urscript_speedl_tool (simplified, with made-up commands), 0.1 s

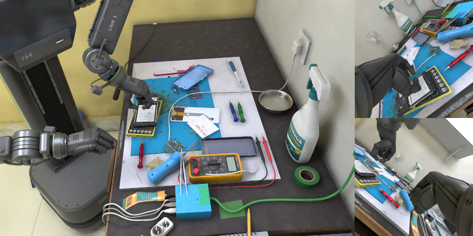R -207 616 535, 63 77 14, 75 -64 16, 0, tips 18 37 68, 15 40 104, 5 36 62, -8 34 55, -19 33 50. L -142 627 697, 3 100 0, -100 3 4, 3, tips 15 -27 91, 15 -50 92, 5 -37 62, -9 -34 56, -18 -33 50. Camera 707, -3 69 72, 100 5 0

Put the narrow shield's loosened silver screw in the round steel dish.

right: speedl(in_tool([0.000, 0.000, 0.000, 0.00, 0.00, 0.00]), a=5)
right: rq_move(255)
right: set_thumb([0.000, 0.000, 0.000])
right: set_index([0.000, 0.000, 0.000])
right: set_middle([0.000, 0.000, 0.000])
right: set_ring([0.000, 0.000, 0.000])
right: set_little([0.000, 0.000, 0.000])
left: speedl(in_tool([0.012, 0.006, 0.080, -0.03, -0.03, -0.01]), a=5)
left: rq_move(255)
left: set_thumb([0.001, -0.029, -0.010])
left: set_index([-0.001, 0.025, -0.007])
left: set_middle([0.000, 0.001, -0.026])
left: set_ring([0.000, 0.001, -0.025])
left: set_little([-0.003, 0.000, -0.021])
